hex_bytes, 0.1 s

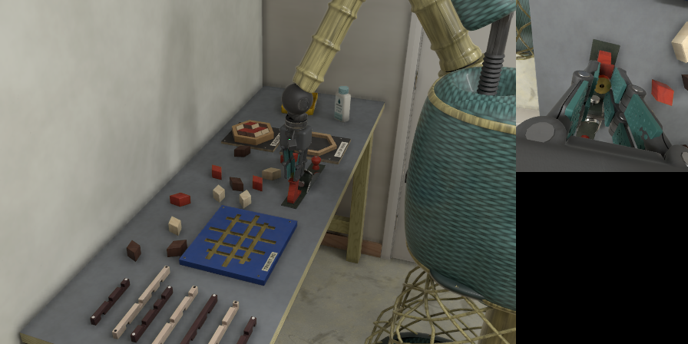R 100 854 1457, -1 100 0, -88 -1 47, 18. Base. Camera 957, 0 51 86, 100 1 0

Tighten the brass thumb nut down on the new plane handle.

800800800801805A0FEC7800800800
